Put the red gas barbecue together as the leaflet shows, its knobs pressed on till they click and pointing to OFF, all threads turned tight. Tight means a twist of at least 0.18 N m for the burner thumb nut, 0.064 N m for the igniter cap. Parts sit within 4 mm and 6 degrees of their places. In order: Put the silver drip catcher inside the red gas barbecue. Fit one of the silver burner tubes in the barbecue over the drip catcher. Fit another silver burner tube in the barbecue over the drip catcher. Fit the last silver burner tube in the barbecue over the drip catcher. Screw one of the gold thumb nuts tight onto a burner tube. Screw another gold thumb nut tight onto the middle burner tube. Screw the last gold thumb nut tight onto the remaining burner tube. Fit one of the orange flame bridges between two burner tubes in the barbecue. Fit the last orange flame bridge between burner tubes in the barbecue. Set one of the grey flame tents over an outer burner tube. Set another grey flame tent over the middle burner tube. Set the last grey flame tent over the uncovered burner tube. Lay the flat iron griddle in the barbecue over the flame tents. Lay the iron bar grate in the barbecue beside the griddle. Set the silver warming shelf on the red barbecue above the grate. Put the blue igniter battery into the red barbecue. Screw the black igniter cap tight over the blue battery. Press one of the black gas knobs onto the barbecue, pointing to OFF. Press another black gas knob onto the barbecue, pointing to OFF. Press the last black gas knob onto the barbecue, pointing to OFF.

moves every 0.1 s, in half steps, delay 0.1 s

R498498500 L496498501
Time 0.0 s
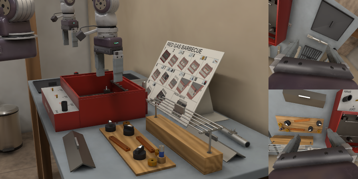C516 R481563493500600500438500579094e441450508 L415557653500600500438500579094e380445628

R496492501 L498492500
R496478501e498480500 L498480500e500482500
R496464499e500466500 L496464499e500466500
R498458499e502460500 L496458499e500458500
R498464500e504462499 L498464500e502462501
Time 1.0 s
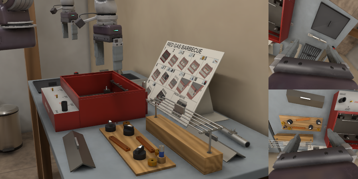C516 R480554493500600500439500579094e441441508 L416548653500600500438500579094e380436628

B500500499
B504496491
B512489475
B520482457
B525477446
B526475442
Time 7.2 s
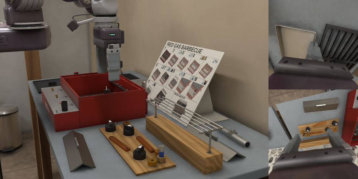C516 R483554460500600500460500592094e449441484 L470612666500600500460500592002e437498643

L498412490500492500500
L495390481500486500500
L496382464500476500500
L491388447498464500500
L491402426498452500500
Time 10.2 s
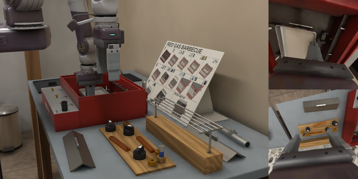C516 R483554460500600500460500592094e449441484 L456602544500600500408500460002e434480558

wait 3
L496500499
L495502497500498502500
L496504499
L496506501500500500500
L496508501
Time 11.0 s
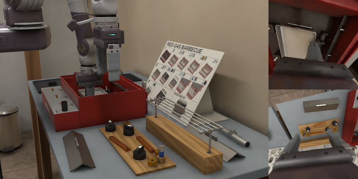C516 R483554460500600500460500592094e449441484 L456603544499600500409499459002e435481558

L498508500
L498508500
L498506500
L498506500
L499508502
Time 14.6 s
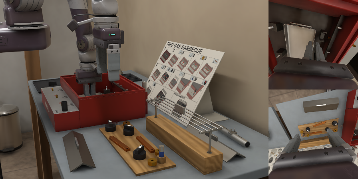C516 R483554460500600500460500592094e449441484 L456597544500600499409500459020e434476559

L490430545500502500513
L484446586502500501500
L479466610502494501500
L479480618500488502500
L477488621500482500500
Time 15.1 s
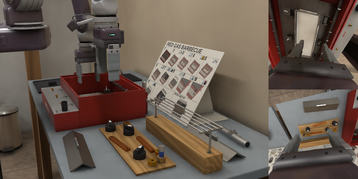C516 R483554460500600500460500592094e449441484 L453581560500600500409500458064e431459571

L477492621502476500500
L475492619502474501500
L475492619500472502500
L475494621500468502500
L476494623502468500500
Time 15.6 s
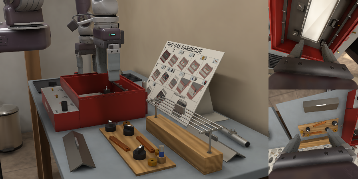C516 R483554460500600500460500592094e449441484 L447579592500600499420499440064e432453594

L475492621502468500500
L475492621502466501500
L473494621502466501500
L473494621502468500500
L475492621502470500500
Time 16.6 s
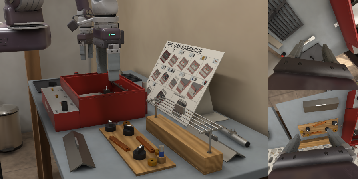C516 R483554460500600500460500592094e449441484 L436574657500600499464499407064e417452640

L482494589
L488496561
L491498533
hold
hold
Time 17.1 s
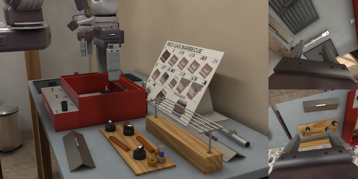C516 R483554460500600500460500592094e449441484 L432573677500600499469499405064e412455650

hold
hold
L498498500 B502495500
B506485500
B511472500
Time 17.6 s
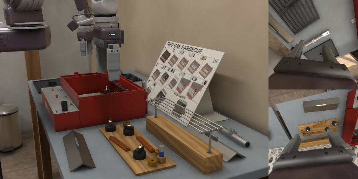C516 R483554460500600500460500592094e449441484 L432573677500600500469500405064e412455650

B516461500
B520452501
B522446501
B523444501
B523444500
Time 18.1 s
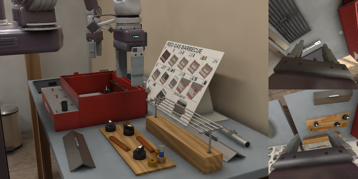C516 R501554443500600500460500592094e467441467 L449573660500600500469500405064e429455633

B522447500
B519453501
B516462501
B511472500
B506484500
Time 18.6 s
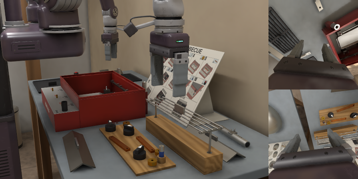C516 R523554422500600500460500591094e488441447 L470573639499600500469500405064e450455613

hold
hold
hold
hold
hold
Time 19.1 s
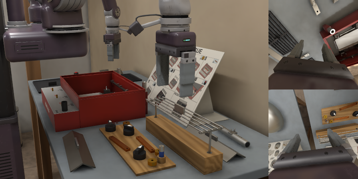C516 R525553421500600500460500591094e491441444 L472573637500600500469500405064e453455610

hold
hold
hold
hold
hold
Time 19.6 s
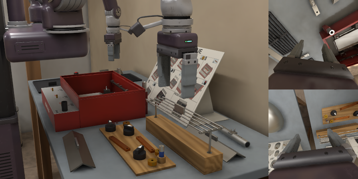C516 R525554420500600500460500591094e491441444 L473573637500600500469500405064e453455610

R512506516500502500470
R527514535500506500500
R543522558500512500500
R555528575500516500500
R563532584500522500500
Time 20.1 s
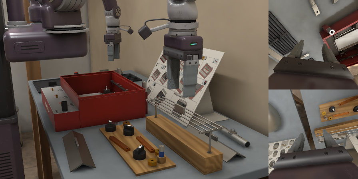C516 R531557427500600500464500593064e495443447 L473573637500600500469500405064e453455610

R564534586501530498500
R564534586501540498500
R564532586500550498500
R566532585500562498500
R566534587501570498500
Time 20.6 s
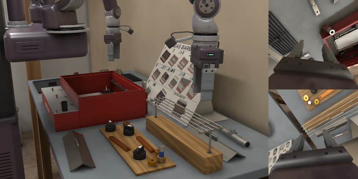C516 R548566451499600499496501600064e509452459 L473573637500600500469500405064e453455610

R566534587501574498500
R566534585501574498500
R563534584501576498500
R563536584501576496500
R562544580501576496500
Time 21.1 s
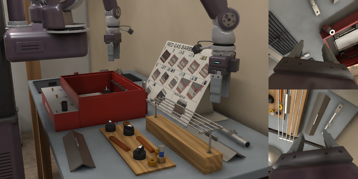C516 R566576474499600499561501579064e521467473 L473573637500600500469500405064e453455610

R557552575501570498500
R545562559501552498500
R530564540501534498500
R515552519501516498500
R505536505501506498500
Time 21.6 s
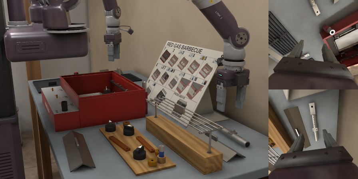C516 R580592492499600500593501536064e528489483 L473573637500600500469500405064e453455610

R502518500
R500506498500500498500
hold
R498498500
hold
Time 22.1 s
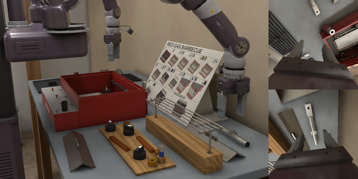C516 R580597493500600500594500534064e529494484 L473573637500600500469500405064e453455610

hold
R497496497
hold
hold
hold
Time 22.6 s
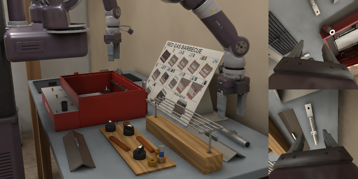C516 R580597493500600500594500534064e529494484 L473573637500600500469500405064e453455610

R494510501500500500476
R493522504
R493534506
R493540506
R495542503
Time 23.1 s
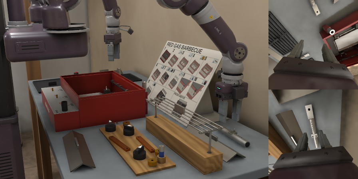C516 R579603494499600500594501534040e529498485 L473573637500600500469500405064e453455610

R498540500501498498500
R498534499
R498528499500500500500
R500518500
R498508500
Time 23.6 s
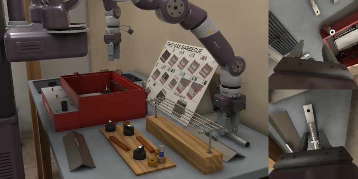C516 R579613494499600500594501534040e528508485 L473573637500600500469500405064e453455610

R498502499
hold
hold
R498498499500500500460
hold
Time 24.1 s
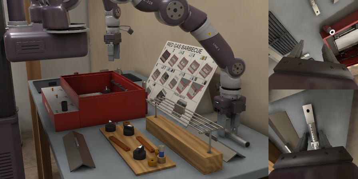C516 R579613494500600500594500534040e528510485 L473573637500600500469500405064e453455610

hold
hold
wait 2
R498474500
R498450500
R498432499
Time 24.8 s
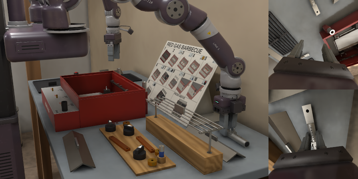C516 R579612494500600500594500534021e528508485 L473573637500600500469500405064e453455610

R493420498500496500500
R485404495500482500500
R471394492500466502500
R453404491500444502500
R438424492500426502500
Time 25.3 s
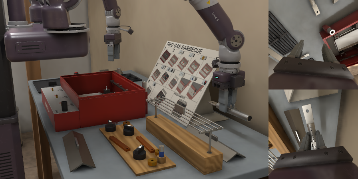C516 R576589494501600500589499546021e526483484 L473573637500600500469500405064e453455610

R433446495499418502500
R434462497499416502500
R436472501499416502500
R437478503500418502500
R436484507500418502500
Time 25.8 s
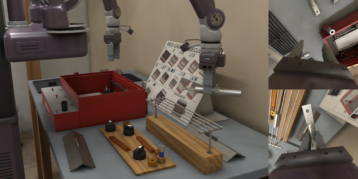C516 R559575493501600500533500594021e517463484 L473573637500600500469500405064e453455610

R435486511500416502500
R430488517499416502500
R423492522500418500500
R411496533500418500500
R402498544500418502500
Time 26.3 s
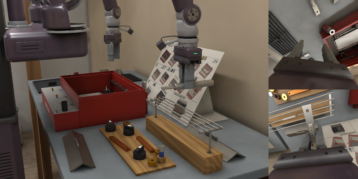C516 R541572497501600500456500590021e508454487 L473573637500600500469500405064e453455610

R400502553500418502500
R405506558500418502500
R412508560500416502500
R416510561500416502500
R420510562502418501500
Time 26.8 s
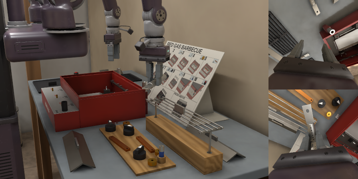C516 R515574511501600499405501532021e496450499 L473573637500600500469500405064e453455610

R423512564502418501500
R427512567502418501500
R430512568500418502500
R431510572500418502500
R431512574502416501500
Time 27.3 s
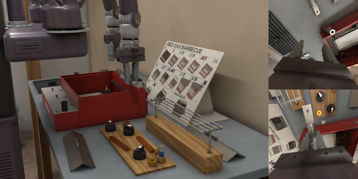C516 R495577529501600499410500456021e484452515 L473573637500600500469500405064e453455610

R430512578502418501500
R431512580502418501500
R429514583500418502500
R432520584500418502500
R439526580503418503500
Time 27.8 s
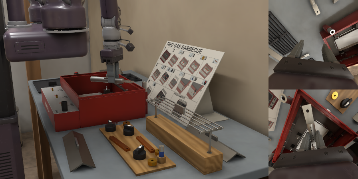C516 R476581551501600499468499405021e469458529 L473573637500600500469500405064e453455610

R447534570503420503500
R460546555502430501500
R470554540502444501500
R482550521502468501500
R494536508502488500500
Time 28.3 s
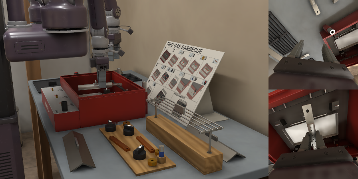C516 R463592568500600499535499406021e461471539 L473573637500600500469500405064e453455610

R498518500
hold
hold
R500498498
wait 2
R501498498
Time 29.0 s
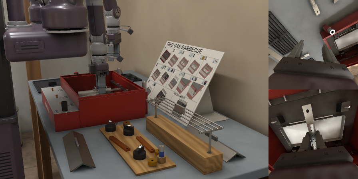C516 R463597569500600500540500408021e460476541 L473573637500600500469500405064e453455610

hold
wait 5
R497500497
R493500498500500502500
R489500498
R487500497502500501500
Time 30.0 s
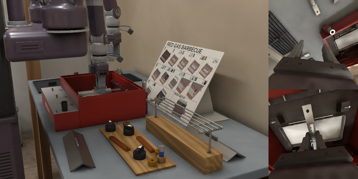C516 R462597569500600500540500408021e460476541 L473573637500600500469500405064e453455610

R489502496
R489502496500500502500
R491504498
R495506497500500502500
R497506497
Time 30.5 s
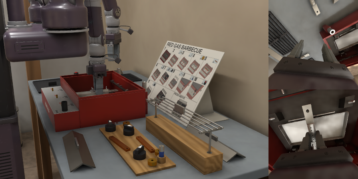C516 R460599569499600501540501408021e459477541 L473573637500600500469500405064e453455610

R498508499
R500508498
R500508498
R500508498
R500508498
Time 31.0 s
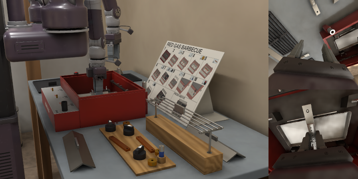C516 R459601569498600501540501408021e459480542 L473573637500600500469500405064e453455610

R500508498
R500508498
R499508496
R499508496
R497508497
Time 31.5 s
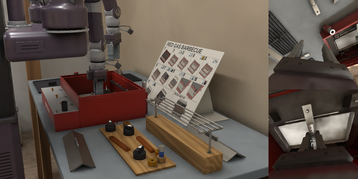C516 R460604569498600501540502408021e459482542 L473573637500600500469500405064e453455610

hold
R499498496500500500500
hold
hold
hold
